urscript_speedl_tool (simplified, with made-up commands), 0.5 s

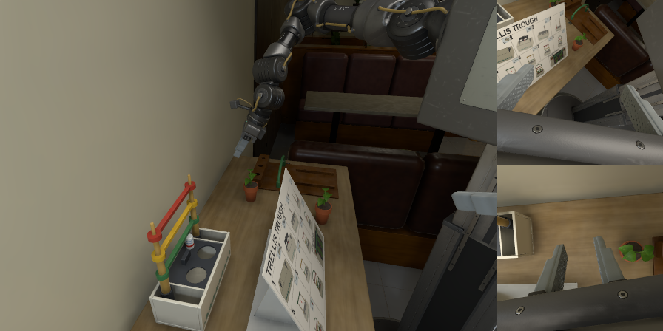R -34 418 853, -46 89 3, 7 0 100, 35. L 306 178 280, -11 54 83, 92 -25 29, 110. Camera 695, 0 49 87, 100 0 0

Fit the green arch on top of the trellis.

right: speedl(in_tool([-0.094, 0.137, 0.017, -0.49, 0.04, 0.91]), a=5)
right: rq_move(174)
left: speedl(in_tool([0.000, 0.000, 0.000, 0.00, 0.00, 0.00]), a=5)
left: rq_move(0)
